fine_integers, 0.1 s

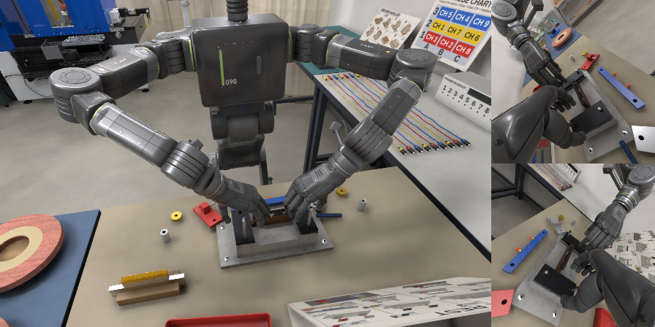R 472 -77 123, 0 0 -100, 0 100 0, 56, tips 15 11 124, 21 83 125, 4 83 125, -12 83 122, -27 85 109. L 471 85 124, 0 0 -100, -1 100 0, 56, tips 15 -11 124, 21 -83 126, 4 -82 126, -12 -83 122, -27 -85 109. Base. Camera 895 -127 638, -77 11 -63, 17 98 -3
47166,-7692,12330,-12,-31375,-25,5647,1511,1128,12400,2112,8273,12541,402,8277,12511,-1248,8284,12174,-2748,8460,10916,47077,8467,12430,92,-31372,-64,5640,1520,-1112,12442,2087,-8282,12570,431,-8222,12560,-1246,-8319,12158,-2729,-8474,10923,0,0,0

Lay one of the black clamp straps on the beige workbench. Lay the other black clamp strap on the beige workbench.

47149,-7742,10671,-134,-31414,-30,5677,1541,1088,12384,2110,8254,12541,405,8268,12514,-1246,8277,12173,-2743,8478,10913,47101,8509,10769,320,-31373,87,5658,1534,-1122,12444,2084,-8263,12569,434,-8203,12557,-1245,-8301,12156,-2806,-8457,10905,0,1,0
